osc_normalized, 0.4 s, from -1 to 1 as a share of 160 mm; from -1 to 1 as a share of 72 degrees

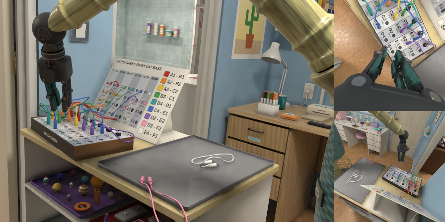R 892 -289 982, 6 -33 -94, -98 -18 1, 22. Base. Camera 328 594 1217, 25 -94 -23, -96 -27 8

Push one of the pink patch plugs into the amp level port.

[-0.378, 0.075, -0.043, 0.154, 0.079, 0.390, 0.61, 0.000, 0.000, 0.000]
